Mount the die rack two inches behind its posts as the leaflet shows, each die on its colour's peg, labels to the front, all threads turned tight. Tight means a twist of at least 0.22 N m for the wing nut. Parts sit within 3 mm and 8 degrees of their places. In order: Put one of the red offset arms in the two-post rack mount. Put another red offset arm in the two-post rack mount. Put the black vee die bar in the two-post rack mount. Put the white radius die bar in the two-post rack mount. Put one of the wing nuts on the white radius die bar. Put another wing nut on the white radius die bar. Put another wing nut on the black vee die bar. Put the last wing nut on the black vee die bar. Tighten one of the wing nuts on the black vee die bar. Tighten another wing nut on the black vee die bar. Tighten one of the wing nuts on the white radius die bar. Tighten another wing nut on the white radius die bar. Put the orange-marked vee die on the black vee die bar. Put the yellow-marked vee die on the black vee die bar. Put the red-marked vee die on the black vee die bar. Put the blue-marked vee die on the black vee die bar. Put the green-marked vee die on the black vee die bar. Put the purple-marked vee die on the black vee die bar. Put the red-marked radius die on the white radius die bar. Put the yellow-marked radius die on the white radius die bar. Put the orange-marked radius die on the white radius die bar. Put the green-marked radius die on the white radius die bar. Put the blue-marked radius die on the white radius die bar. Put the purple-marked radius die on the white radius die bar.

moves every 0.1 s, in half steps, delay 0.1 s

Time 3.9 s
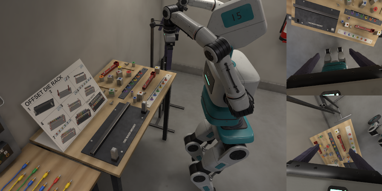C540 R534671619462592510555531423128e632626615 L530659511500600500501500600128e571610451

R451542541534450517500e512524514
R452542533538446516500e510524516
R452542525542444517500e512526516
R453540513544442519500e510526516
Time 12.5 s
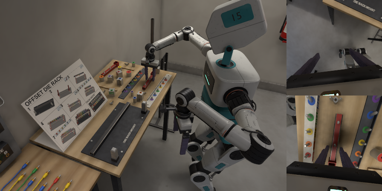C540 R509754604500600500408501540046e577671630 L538710417500600500490500599128e592658366

R500500500500500500460
R500500500500500500460
R500500500500500500460
R500500500500500500460
R500500502500500500475
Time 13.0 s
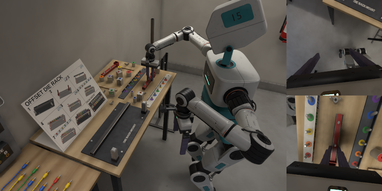C540 R509754604500600500408501540025e578671630 L538710417500600500490500599128e592658366

hold
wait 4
R500486500
R501474496500502500500
R495462481500510502500
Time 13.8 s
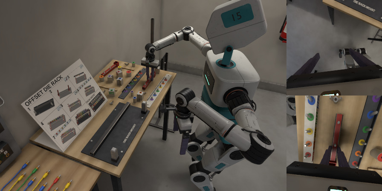C540 R509753604501600500408501540025e578671631 L538710417500600500490500599128e592658366

R492458462500520502500
R487458431500536500500e467474481
R482464408500550500500e452470470
R478464393500558500500e441472460
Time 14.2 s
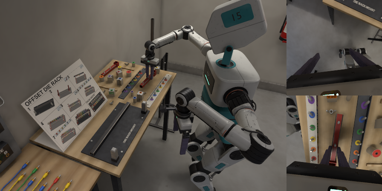C540 R507744593500600500420500559025e571665626 L538710417500600500490500599128e592657366

R479464387498562500500e440472454
R479462387498564502500e438470446
R479462387498564502500e442470442
R479462387498564500500e444468434
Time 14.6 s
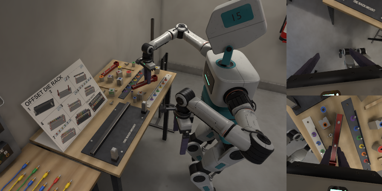C540 R502736568500600500456500590025e557659614 L538710417500600500490500599128e591657366

R479462389500564500500
R479462387500564502500
R479462387498564502500 L500500500
R479462387498562502500
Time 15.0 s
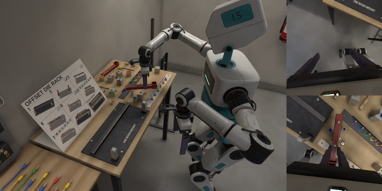C540 R498728543501600500505500600025e546652596 L538710417500600500490500599128e591657366

R477462387500562502500
R477462387500564502500
R479464391500562502500e480478394
R481468402500556502500e489482401
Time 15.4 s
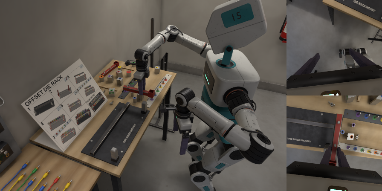C540 R493720518501600500551500586025e539648573 L537710417500600500490500599128e591657366

R485472417500548502500
R489478442500534502500
R493486465500520502500
R496494485
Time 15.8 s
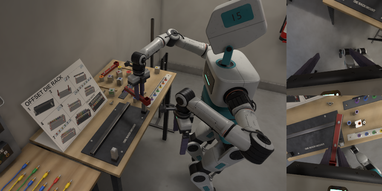C540 R490715501500600500576500565025e538647558 L537710417500600500490500599128e591657366

R498498498500502500500
hold
hold
B500500501
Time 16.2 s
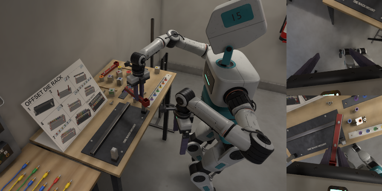C540 R490715500500600500577500563025e538647558 L537710417500600500490500599128e591657366

B500500511
B500500528
R503498496 L502500498 B500500544
L503500496 B500500551
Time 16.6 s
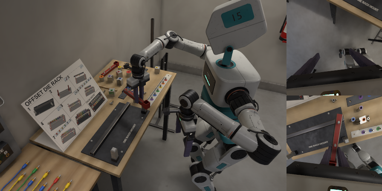C540 R490715490500600500572500569025e534647551 L544710411500600500482500598128e602657364

R500496498 B500500549
B500500538
B500500519
B504500504
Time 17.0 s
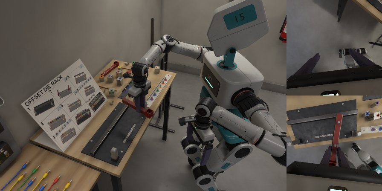C540 R492715474500600501564499577025e529647540 L555710402499600500471500596128e618658363

R499498504 L497500504 B514500498
B528500499
R496502499 B540500500
B549500500
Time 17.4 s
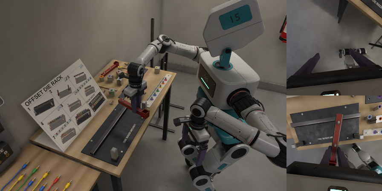C540 R484714474500600500564500577025e523647540 L547710401499600500471500596128e611657362

B556500500
B560500500
B561500500
B559500500
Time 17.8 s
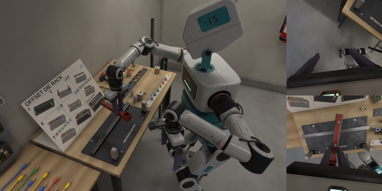C540 R459715469500600500564500577025e499647535 L521710396500600500471500596128e587657358

B554500500
B547500500
B538500500
B526500500
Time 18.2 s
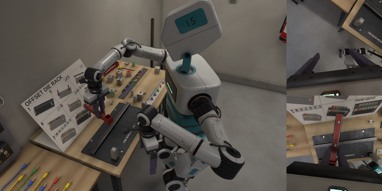C540 R434715465500600500564499577025e471647530 L496710392500600500471500596128e559657352

B513500500
B503500504
B499500518
R500496498500500502500 L502500498 B499500535
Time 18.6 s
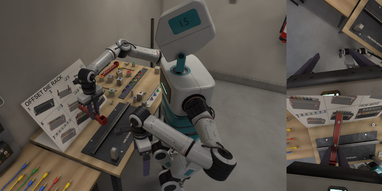C540 R432715462500600500562500578025e467647528 L496710390500600500469500595128e559657352

L503500496 B500500550
B501500558
R502498498 B501500560
B501500554
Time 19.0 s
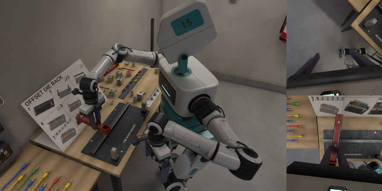C540 R438715439500600500548500588025e462647511 L514710380500600500453500588128e583658353

B500500543
B500500527
R499496504
R497498506 L498500502
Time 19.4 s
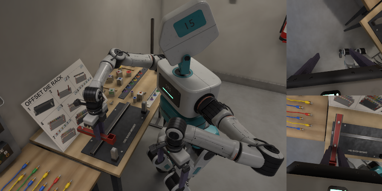C540 R443715428500600500540500592025e460647502 L524710376499600500445500584128e595658356

hold
R500498500
hold
L500500500
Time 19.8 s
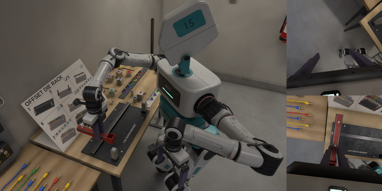C540 R443715429500600500540500592025e460647503 L523710376500600500446500584128e594658356

hold
hold
R502508500
R504522501
R506540499
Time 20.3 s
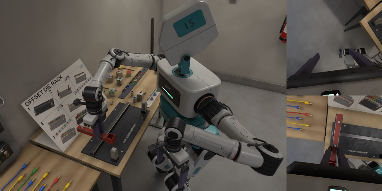C540 R443716429500600500540500592025e459648503 L523710376500600500446500584128e594658356

R509550497
R506542499
R504528501
R502512500
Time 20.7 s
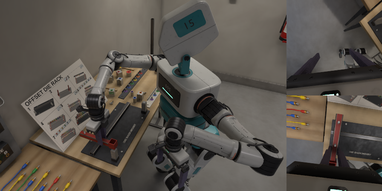C540 R444726429500600500540500592025e458651503 L523710376500600500446500584128e594658356

hold
hold
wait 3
R500504500
R498512500500498502500
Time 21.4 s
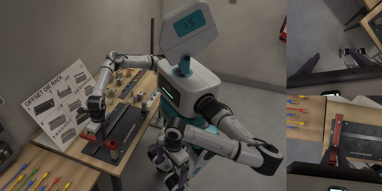C540 R444728429500600500540500592025e458652503 L523710376500600500446500584128e594658356

R498516500
R500516500
R500522500
R502532502
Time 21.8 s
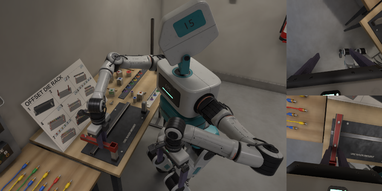C540 R444732429499600499539501592025e457654503 L523710376500600500446500584128e594658356

R502540502
R502544502
R502540500
R502532500
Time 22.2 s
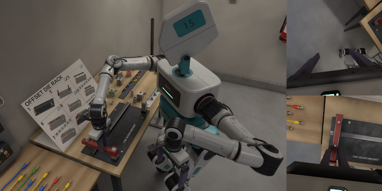C540 R444742429499600500540501592025e456658502 L523710376500600500446500584128e594658356

R500522500
R502514500
hold
hold
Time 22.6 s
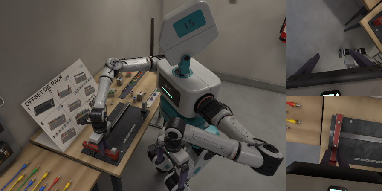C540 R444746429499600500540501592025e456660501 L523710376500600500446500584128e594658356

R500500500500500500515
hold
hold
hold
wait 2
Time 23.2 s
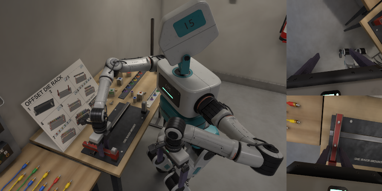C540 R444746429499600500540501592040e456660501 L523710376500600500446500584128e594658356

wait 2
R500486502
R500470502
R500452500500498500500
R499442504500496500540
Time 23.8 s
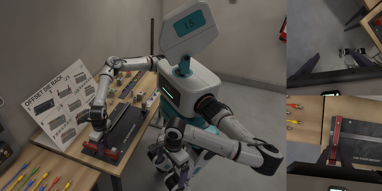C540 R444739429499600500539501592040e456657502 L523710376500600500446500584128e594658356

R496450515500484502540
R491466531501468504540
R484474548503452507540
R478474561503438509540
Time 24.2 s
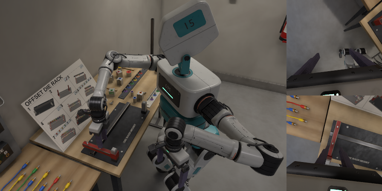C540 R442730436496600500517501599066e454652510 L523710376500600500446500584128e594658356

R477474569505430509540
R476474573507428509540
R477476571509428509524e493482570
R477474571509428509500e497482570
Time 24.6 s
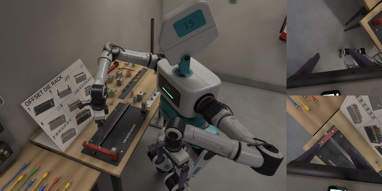C540 R437725449489599499469497595127e452649522 L523710376500600500446500584128e594658356

R476474573511428510500
R476474573513428510500
R477474571515428510500
R477474571517428511500
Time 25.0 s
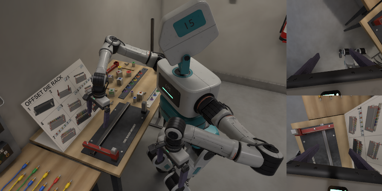C540 R431719467481598499420485557127e452646543 L523710376500600500446500584128e594658356

R477474571517430511500
R477474571519430509500
R476474573521430509500e518498564
R477474571521430509500
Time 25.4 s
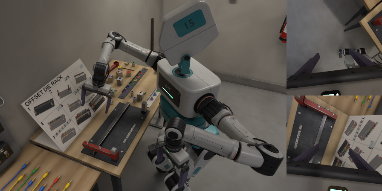C540 R426713484473596499404473505127e455646559 L523710376500600500446500584128e594658356

R477474571523430510500
R477474571525430510500
R477474571527432510500
R474474573527432510500
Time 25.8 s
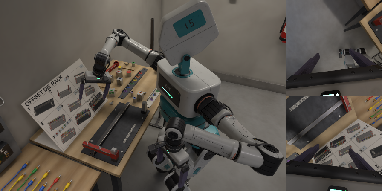C540 R421707500466594500419470450127e460650573 L523710376500600500446500584128e594658356

R476474573529432511500e531514558
R477474571531434511500
R477472571531434509500
R477474571531436509500
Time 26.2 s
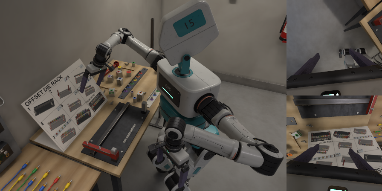C540 R415701516458591500458481411127e467654586 L523710376500600500446500584128e594657356

R478476563531442509500
R483480554527450508500
R486486538519464505500
R492492525514480504500
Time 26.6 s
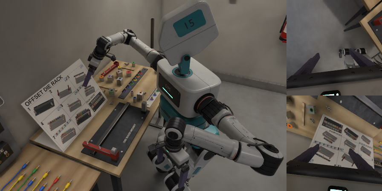C540 R411696528453588500496497400127e472660593 L523710376500600500446500584128e594657356

R496496512508492503500
R500498502502498500500
hold
hold
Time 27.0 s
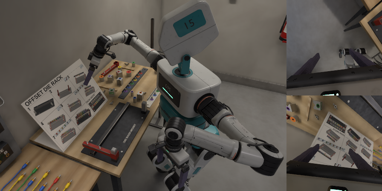C540 R411696529452588500500500400127e473660594 L523710376500600500446500584128e594657356

B500500499
B500500492
B500500480
B500500465
R500502502 L498500502 B500500452
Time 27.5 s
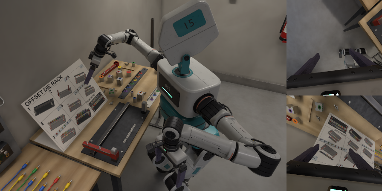C540 R413696535452588503495500400127e479660599 L518710378500600500449500586128e586657354

B500500442
R502500502 B500500435
B500500431
B500500430
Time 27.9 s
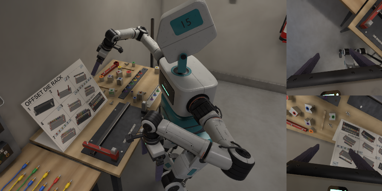C540 R424696562454588511477500403127e503660613 L498710388500600500466500594128e559657352

R500500502 B500500431
B500500436
R500500500 B500500444
B500500455
